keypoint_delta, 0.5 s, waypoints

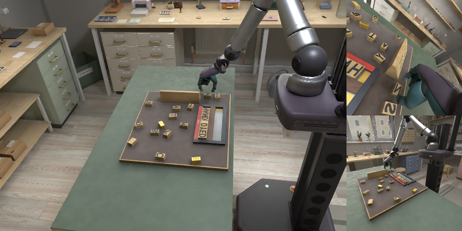R 118 831 1259, 0 100 0, -96 0 28, 26, tips 15 18 124, 15 76 125, 6 43 74, -10 40 66, -22 39 59. Base. Camera 901, -4 62 79, 100 7 0

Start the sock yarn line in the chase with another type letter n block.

R501517500504500498495500500t500500500i500500500m500500500r500500499l501500500 B500499500
